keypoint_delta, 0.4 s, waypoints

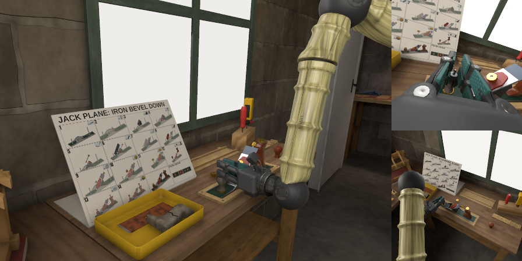R 100 338 831, -64 5 77, 77 0 64, 16. Base. Camera 426, 1 26 97, 100 -3 0

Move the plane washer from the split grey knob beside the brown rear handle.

R500495499505503506494503496 B500500500
